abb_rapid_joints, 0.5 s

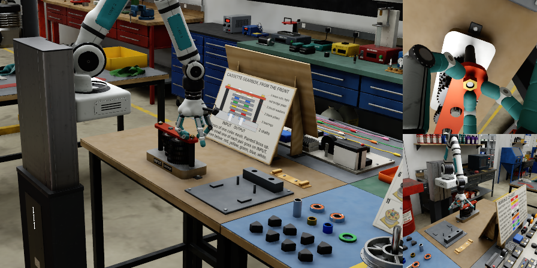R joints 23 23 135 0 22 -168, 394 -139 136, -1 0 -100, -82 58 1, 29, tips 0 -22 133, 113 -37 129, 13 18 133, -13 19 133, -113 -37 129. Torso joints 839. Base. Camera -803 -1834 817, 56 77 -31, 81 -59 2
MoveAbsJ [22.8,23.0,134.8,0.4,22.5,-168.1], vmax, fine, tool0;
g_MoveTo 29.3;
Set_thumb [0.0,-22.4,132.7];
Set_index [112.7,-36.6,129.0];
Set_middle [13.3,18.3,133.1];
Set_ring [-13.3,18.6,133.0];
Set_little [-112.9,-37.1,129.0];
Set_torso [838.7];
Set_base [0.0,0.0,0.0];

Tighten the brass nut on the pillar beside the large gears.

MoveAbsJ [22.7,22.8,135.0,0.0,22.2,-164.9], vmax, fine, tool0;
g_MoveTo 11.5;
Set_thumb [0.0,-13.6,132.7];
Set_index [113.5,-36.6,129.1];
Set_middle [6.9,10.2,132.7];
Set_ring [-7.9,11.2,132.6];
Set_little [-113.5,-37.1,128.6];
